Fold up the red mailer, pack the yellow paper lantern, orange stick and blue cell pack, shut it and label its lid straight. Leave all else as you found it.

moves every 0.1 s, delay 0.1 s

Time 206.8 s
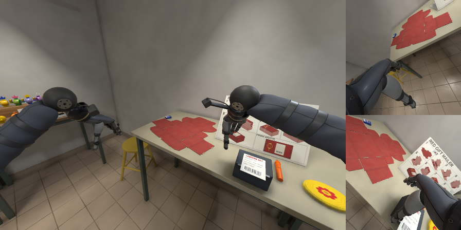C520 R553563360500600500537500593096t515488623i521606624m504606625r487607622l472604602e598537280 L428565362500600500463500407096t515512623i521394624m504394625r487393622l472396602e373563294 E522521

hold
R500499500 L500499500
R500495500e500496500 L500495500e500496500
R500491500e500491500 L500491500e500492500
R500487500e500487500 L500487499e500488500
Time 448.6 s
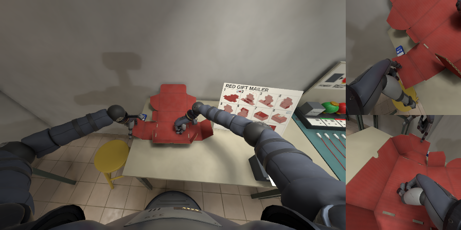C549 R510668358505596474402510515000t535566599i520542563m506540564r490537558l478538554e575593311 L436648352496597475497475403072t515512623i516395623m506457574r490459566l478461560e379584288 E500550

L510494502500500501500i498503501
L522483502502502506500i499504501
L532480504503502509500i500502501
L536483507504502509500i501498500
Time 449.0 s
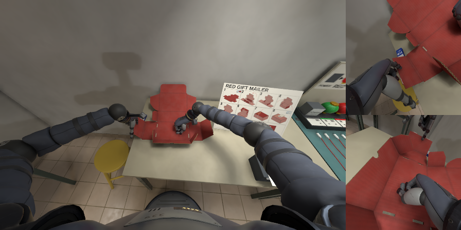C549 R510668358505596474402510515000t535566599i520542563m506540564r490537558l478538554e575593311 L442644352492597477498477403070t515512623i514398624m506457574r490459566l478461560e380584289 E500550

Rt493477519 L538487515504502509500
L536491521504502509500
L523495517
hold
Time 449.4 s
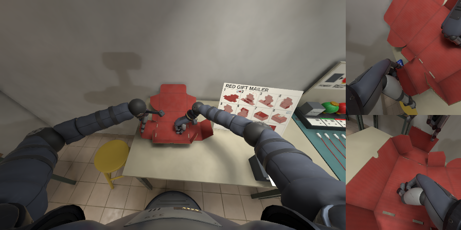C549 R510668358505596474402510515000t535566599i520542563m506540564r490537558l478538554e575593311 L457637357479597484497483401072t515512623i515395624m506457574r490459566l478461560e393586302 E500550

hold
hold
L502508524497498493500
Rt493478518 L505514542496497486500e508501505
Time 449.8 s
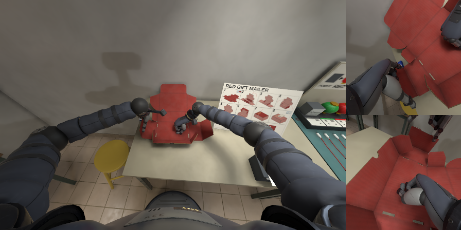C549 R510668358506596474402510515000t535565599i520542563m506540564r490537558l478538554e576593312 L458637359481597483497483402072t515512623i515395624m506457574r490459566l478461560e395586303 E500550

L506521538497497484500
L509525525499497486500
L519514511500499493500
L529500502500501501500
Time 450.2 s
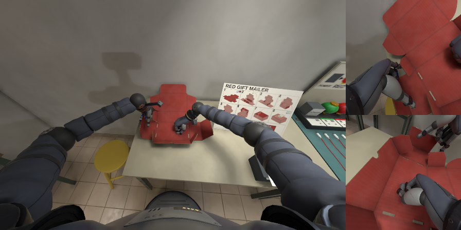C549 R510668358506596474402510515000t535565599i520542563m506540564r490537558l478538554e575593311 L462646371502598479498479402072t515512623i515395624m506457574r490459566l478461560e399589304 E500550

L533499501500501504500
L531505505500500504500
L525511508500500501500i500499500
L520515510500500498500
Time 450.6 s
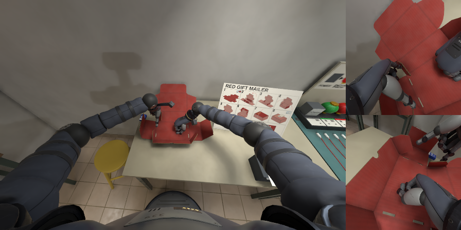C549 R510668358505596474402510515000t535565599i520542563m506540564r490537558l478538554e575593311 L475645371497598480498480402072t515512623i515395624m506457574r490459566l478461560e409591309 E500550

L515518511i501499500
Rt494479518 L512518512
L507515509
hold
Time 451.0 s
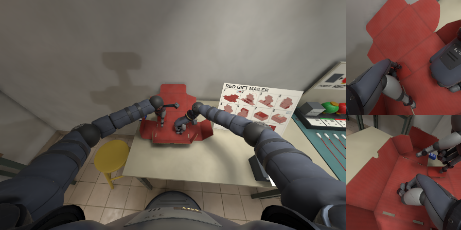C549 R510668358506596474402510515000t535565599i520542563m506540564r490537558l478538554e575593311 L481652375499598480498480402072t515512623i515395624m506457574r490459566l478461560e417594311 E500550

L495496499499500499500i501498499e490495500
L486485493499501499500
L473478489501506500500i501499500
L465479487503511500500
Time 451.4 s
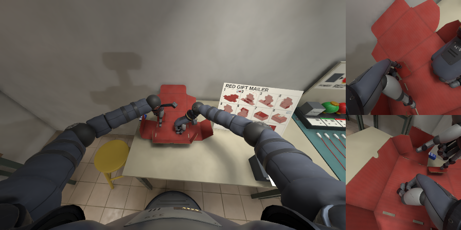C549 R510668358505596474402510515000t535565599i520542563m506540564r490537558l478538554e575593311 L478648373499598480497480402072t515512623i515394623m506457574r490459566l478461560e413592310 E500550

L472481488503511499500i500501500
Rt494479519 L485483491502510499500
L493484494502509500500
L494485495502508500500
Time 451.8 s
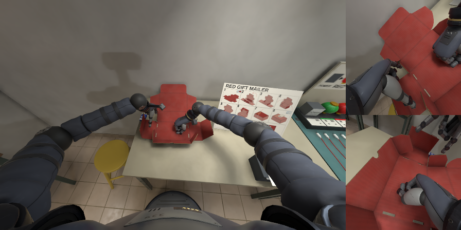C549 R510668358506596474402510515000t535565599i520542563m506540564r490537558l478538554e576593311 L467638366497599486480486403072t515512623i516395623m506457574r490459566l478461560e398588304 E500550

L496492498501505500500
hold
hold
L501503503
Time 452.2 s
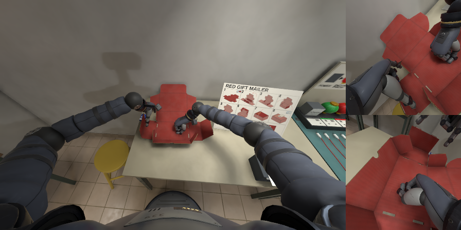C549 R510668358506596474402510515000t535565599i520542563m506540564r490537558l478538554e575593311 L465634364496599489474488404072t515512623i516394623m506457574r490459566l478461560e393586302 E500550

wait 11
Rt494480519
hold
hold
hold
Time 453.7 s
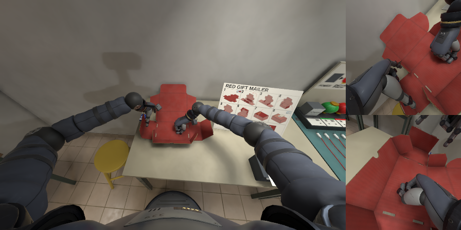C549 R510668358505596474402510515000t535566599i520542563m506540564r490537558l478538554e575593311 L465634364496599488474488404072t515512623i516394623m506457574r490459566l478461560e393586302 E500550

L500502504
L502501504500504499500t500492501i499512502
L505500504501511499500t500488501
L507499504501515499500t500492501i500511502
Rt494479519 L507499504501516499500t500494500e498493502
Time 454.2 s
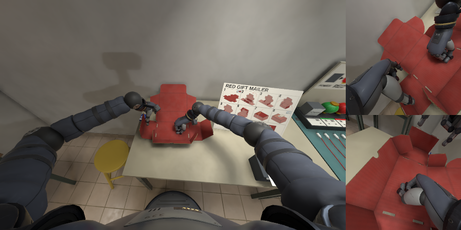C549 R510668358505596474402510515000t535566599i520542563m506540564r490537558l478538554e575593311 L466633364496599490464489407057t515503624i515405625m506457574r490459566l478461560e393585302 E500550

L507499504501516499500t500496501i500505501
L508499504501517499500t500488501i500512500m500500498r500500498l501500498
R505516498500500496500 L509499503501517499500t500496500i500503500m500499500r500501500l501500500
R502505499500500498500 L509500503501517498500t500489500i500508500m500500498r500500498l500499498
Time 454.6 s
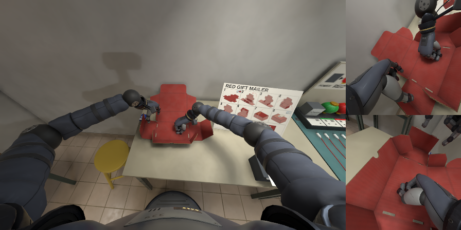C549 R510668358505596474402510515000t535566599i520542563m506540564r490537558l478538554e575593311 L470632365495600493441492420044t515495625i515415626m506457573r490459565l479461559e392583303 E500550

R504490501500500499500 L510502503501517498500t500505499i500492499m500500501r500500501l500500501
R511473504500500497500t496482513e515482505 L511502500501516499500
R515461508501500496500t497489507e517475507 L511502497501516499500
R514456511503500498500t503510492e517475505 L511503496501516499500i500497500
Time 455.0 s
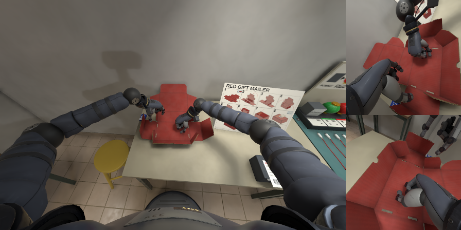C550 R512659358507596474402511515000t530547616i520542563m506540564r490537558l478538554e579589310 L474632363496600496422494437049t515497624i515409625m506457574r490460566l479461559e393582302 E500550

R512462517507500501500t505516488 L512506495501516498500
R510470525511502503500t504516487 L512508496501516498500
R509477530514503505500t502509492 L513510495501516499500
R509479533516503507500 L515510494501516499500
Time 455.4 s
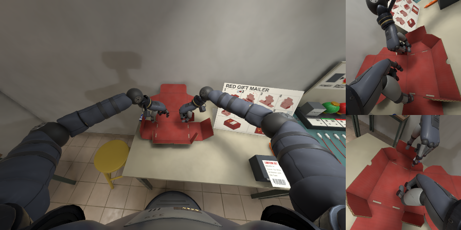C550 R518644367504599487402507518000t534562605i520542563m506540564r490537558l478538554e587581311 L479635362498600498409497458052t515499624i515407625m506456574r490460566l479461559e396584304 E500550

R509481533517503507500 L515513494501516499500
R509482532517503507500 L515516494500517498500
R506486524513503505500t500501499 L512519494500514498500
R503494512 L508522496500509499500
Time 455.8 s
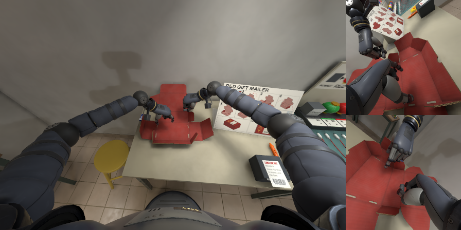C550 R521635382494599511403491523000t534564603i520542563m506540564r490537558l478538554e591580310 L486641359500600499402500482052t515499624i515407625m506456574r490460566l479461559e402587306 E500550

L505528498500505500500
L503537499e510513498
Re502497500 L502538500e509512496
L500533500
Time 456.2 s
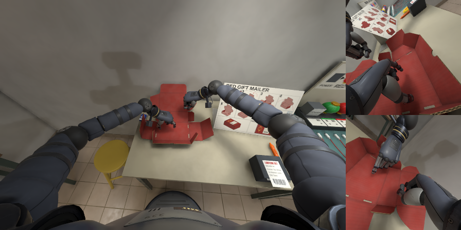C550 R521634384493599514403490523000t534564602i520542563m506540564r490537558l478538554e591580309 L488655359500600499401500488052t515499624i515407625m506456574r490460566l479461559e407592306 E500550

L500526500
L500522500
L499522499
L497523499
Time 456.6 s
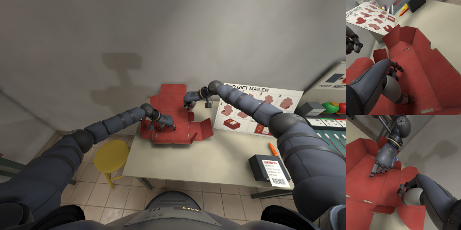C549 R521634385493599514403490523000t534564602i520542563m506540564r490537558l478538554e591579311 L489662361501600501401501488053t515501624i516410625m506456574r490460566l479461559e411596306 E500550

Lt500496501i499496500
hold
Lt499494501i499495500
Li499494499
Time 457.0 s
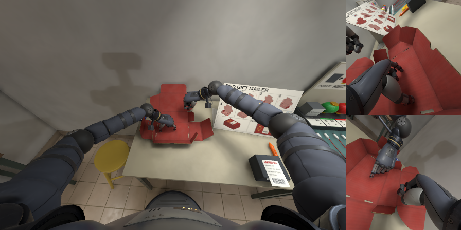C549 R521634385493599514403490523000t534564602i520542563m506540564r490537558l478538554e591580311 L490661361502600501401502489053t516502624i516411626m506456574r490460566l479461559e411597306 E500550

Lt499493501i499493499
R500503505 Li498493499
R500504507 Lt499492501i498492499
R500504507
Lt499491501i498492499
